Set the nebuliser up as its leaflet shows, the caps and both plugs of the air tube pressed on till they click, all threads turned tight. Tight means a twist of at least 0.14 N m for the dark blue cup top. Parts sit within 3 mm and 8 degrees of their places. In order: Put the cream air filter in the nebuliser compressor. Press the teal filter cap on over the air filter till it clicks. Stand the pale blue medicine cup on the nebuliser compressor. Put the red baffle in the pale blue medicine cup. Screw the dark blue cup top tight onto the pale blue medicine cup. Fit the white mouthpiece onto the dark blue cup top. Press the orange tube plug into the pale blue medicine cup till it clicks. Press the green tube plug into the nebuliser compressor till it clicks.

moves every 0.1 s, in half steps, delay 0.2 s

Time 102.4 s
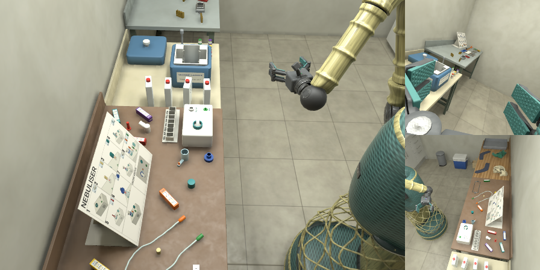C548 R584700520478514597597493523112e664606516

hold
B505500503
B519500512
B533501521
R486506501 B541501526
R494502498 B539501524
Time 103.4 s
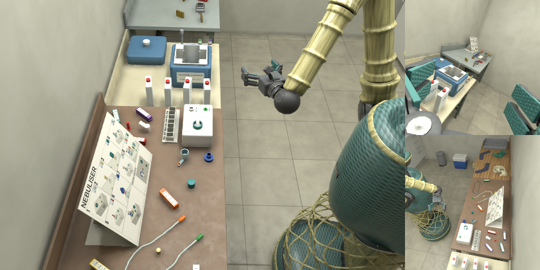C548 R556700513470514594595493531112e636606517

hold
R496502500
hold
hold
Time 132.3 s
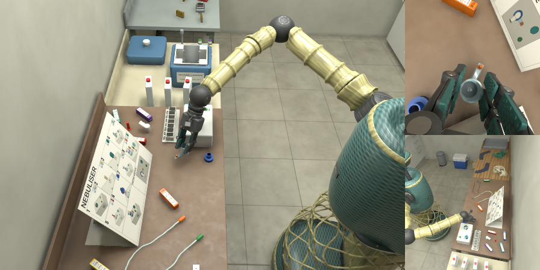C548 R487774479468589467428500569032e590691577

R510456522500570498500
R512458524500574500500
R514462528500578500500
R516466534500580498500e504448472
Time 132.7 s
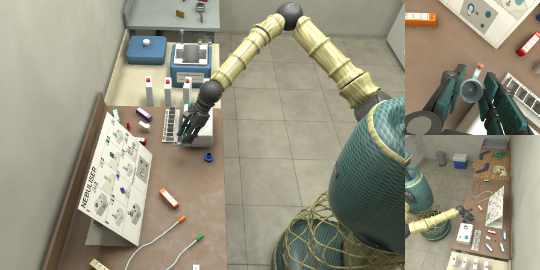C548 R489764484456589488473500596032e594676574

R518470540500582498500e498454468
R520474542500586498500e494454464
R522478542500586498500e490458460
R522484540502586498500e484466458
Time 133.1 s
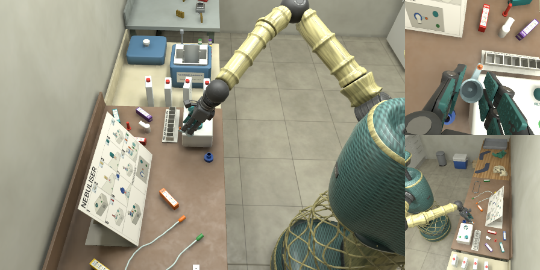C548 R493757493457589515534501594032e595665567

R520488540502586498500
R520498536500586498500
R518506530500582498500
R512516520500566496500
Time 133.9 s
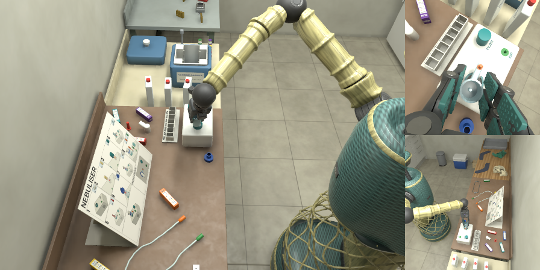C548 R499758505491589545598500519032e586659554

hold
hold
hold
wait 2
R504502516
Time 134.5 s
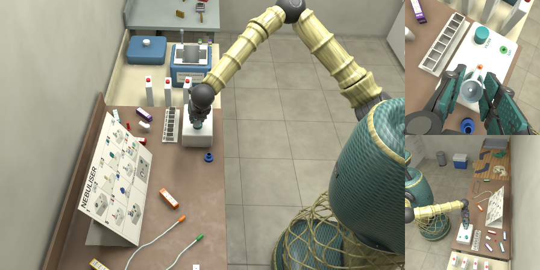C548 R499758505492589544598500519032e586659554

R506504530500502500500
R506506524
R502508508
R500510498
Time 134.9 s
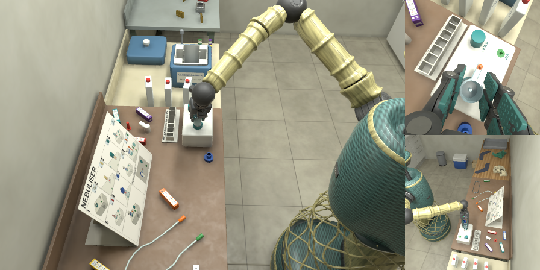C548 R500759509492589544598500518032e588659556

R500512496
R500512498
R500512500
hold
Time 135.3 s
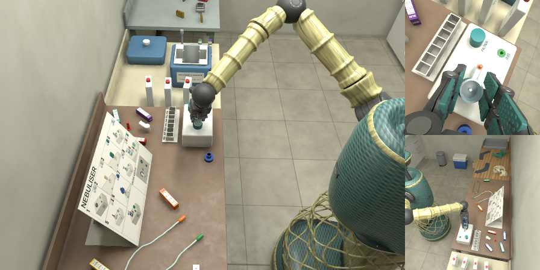C548 R500762509492589544598500518032e587661556

hold
hold
hold
R500506500
R500510498
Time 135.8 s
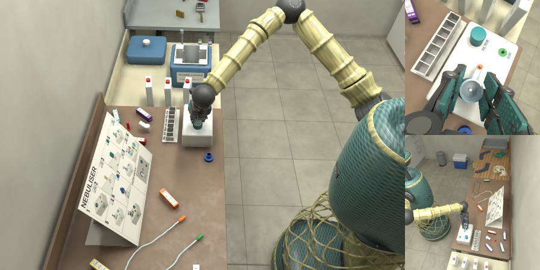C548 R500762509492589544598500518032e587661556

R500512498
R500510500500500500515
R500506500
hold
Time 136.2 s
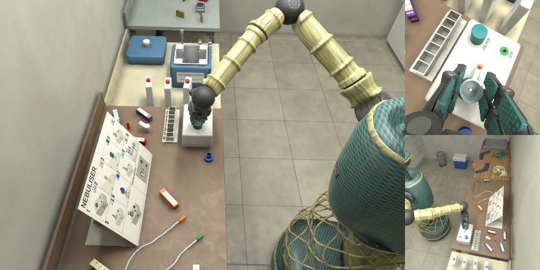C548 R500764509492589545598500518035e586662556

R500500500
hold
hold
hold
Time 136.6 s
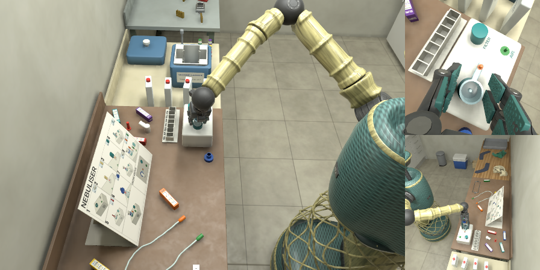C548 R500765509492589544598500518047e586662556

R500468500500494500500
R498432500500486500500
R490408500500476502500e534472512
R476408502500470500500e532478514
R448438508500466500500e512494508
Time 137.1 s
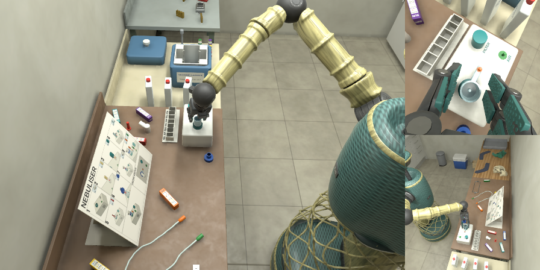C548 R500755509489589544597500525047e591658558

R424474512502464500497e492512502
R408508514502462500500
R398530517500462502500
R394538519500462502500
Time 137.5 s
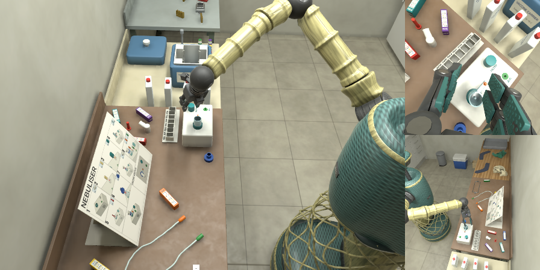C548 R487744511478589539587499550044e590660558

R394542517500462502500
R394542515500464504500
R396542517500464504497
R396542517500464502500
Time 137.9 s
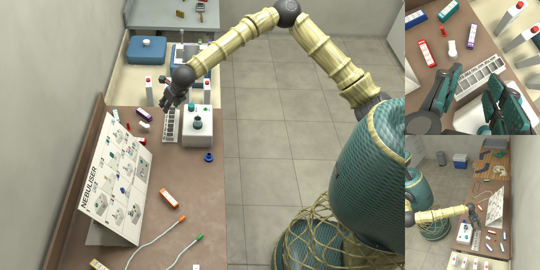C548 R464753515469590532570499572044e581670556

R396542517500462502496
R396542517500462504500
R396542519500464504500
R396544517500464504500
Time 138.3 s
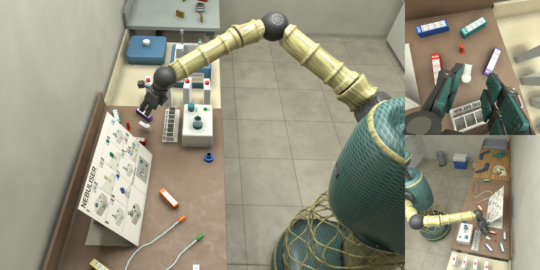C548 R441761519461590522547499588040e571684552

R402546515500464504500
R426544510500472502500
R452536508500480502500
R476520502
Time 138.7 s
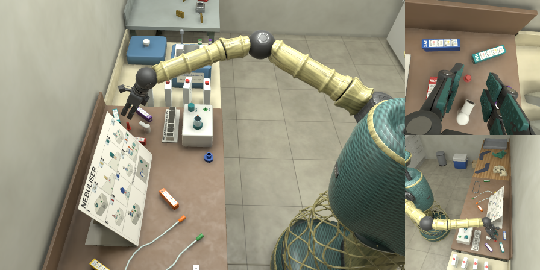C548 R420771523457590510522500597040e560701543

hold
hold
R502500498500500502500
R500500500
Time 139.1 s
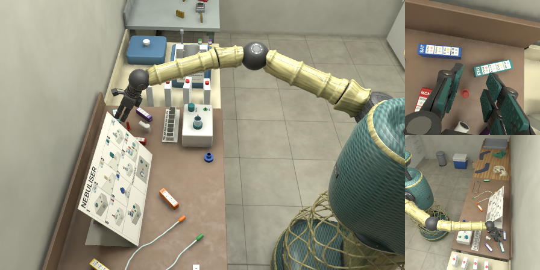C548 R415774524456589507516500599040e558705541

R500504500
R504522496
R506540494
R504544498
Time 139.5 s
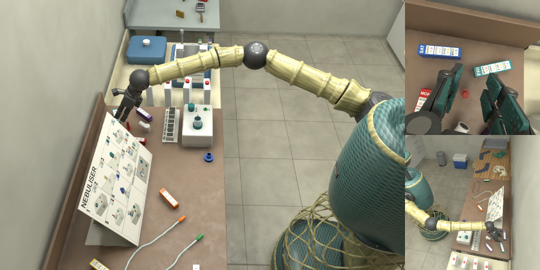C548 R415775524455589507516500599040e558706542

R502536500
R502520500
hold
hold
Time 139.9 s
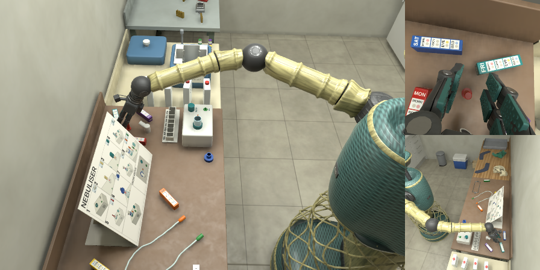C548 R416784523455589507516500599040e558709542

R500498498500500500468
hold
hold
hold
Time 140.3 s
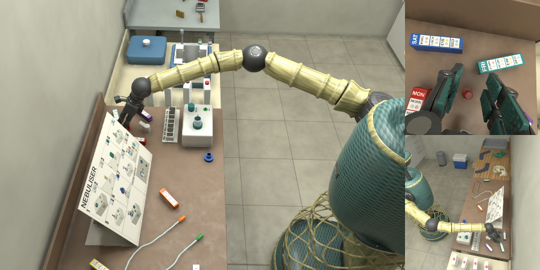C548 R416784523455589507516500599028e558709542

hold
hold
R500500500500500500495
hold
hold
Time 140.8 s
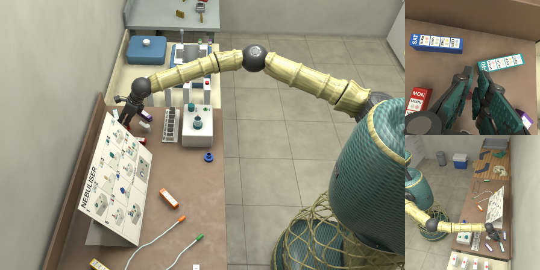C548 R416784523455589507516500599011e558709542

R504470498
R508440498
R526418494
R546420488
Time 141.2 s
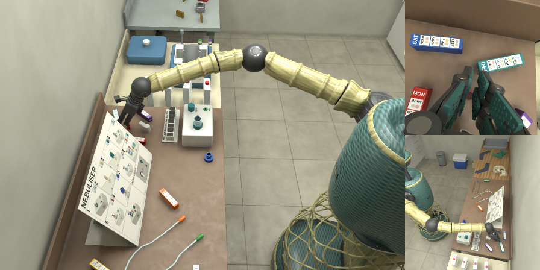C548 R417780523455589507516500599011e559705543

R564430486
R580446482500498498500
R590458477
R596466477
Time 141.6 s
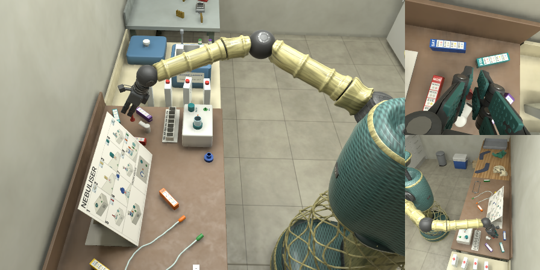C548 R428764521454589507516500599011e569692554

R598472477
R596474475
R596472475
R596472477
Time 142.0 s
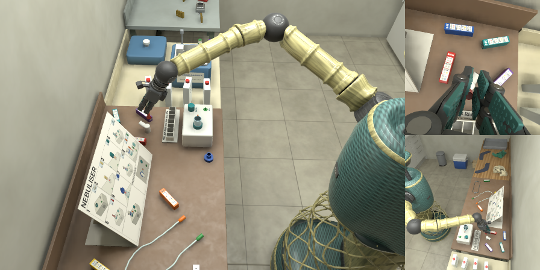C548 R448757516454589507515500599011e582681565

R596474477
R596474477e554478538
R596474477
R592480477500498498500
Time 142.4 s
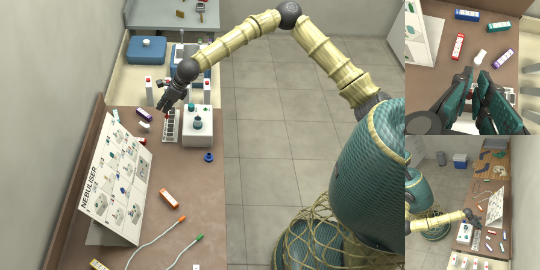C548 R469751511454589507515500599011e595674573

R572492482
R546500488
R522504494
hold
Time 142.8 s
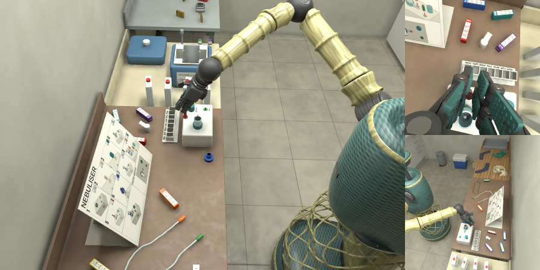C548 R486747507454589507515500599011e604671578

hold
R500500498
R504500500
R520500504
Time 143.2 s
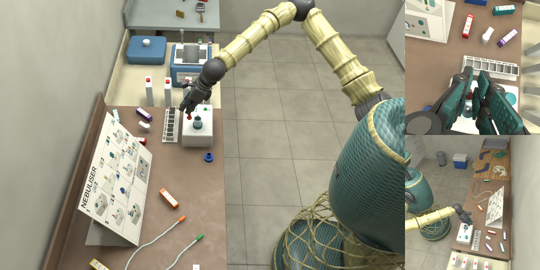C548 R488748506455589506515500599011e604671579

R538500508
R542500508
R534502508
R518512504
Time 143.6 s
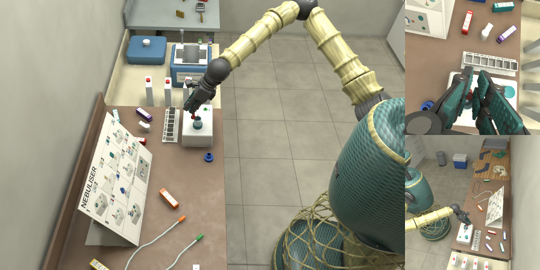C548 R495748508455589506515500599011e609671582

R506522500
R500522500
R500518498
R500514498
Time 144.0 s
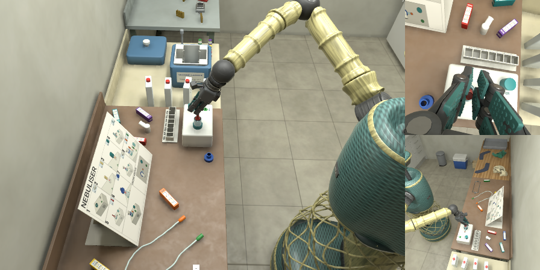C548 R497751508455589506515500599011e610672583

R500512498
R500512500
R500510500
hold
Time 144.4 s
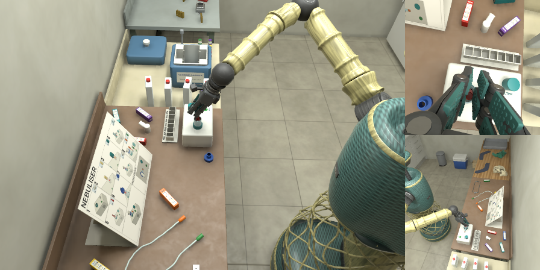C548 R497754508455589506515500599011e609673583

hold
hold
R500506498
R500514498
R500518500
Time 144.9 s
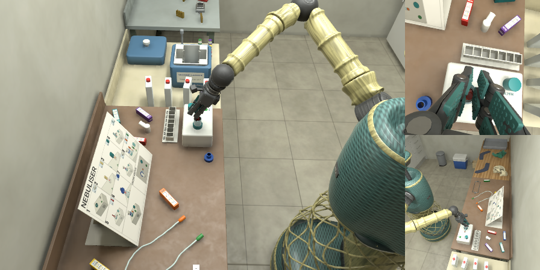C548 R497755508455589506515500599011e609674583

R500514500500500500515
hold
R500504498
hold
